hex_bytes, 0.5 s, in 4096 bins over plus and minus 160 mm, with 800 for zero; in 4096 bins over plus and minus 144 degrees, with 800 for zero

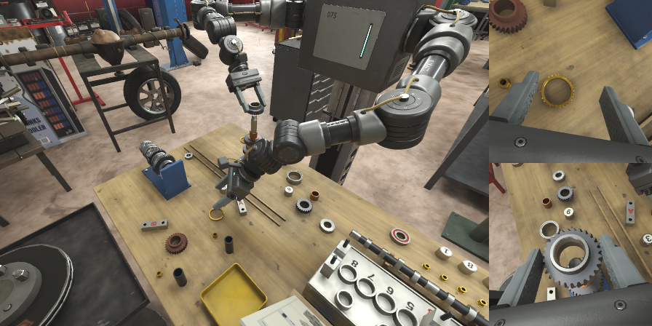R 36 362 698, 40 66 -64, -85 -1 -53, 61. L -78 533 446, -65 76 1, 0 -1 100, 67. Base. Camera 618, 0 67 75, 100 0 0

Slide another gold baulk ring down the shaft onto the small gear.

7CE7FE8328027FF8018E576F79891C80E8037F4630800800800
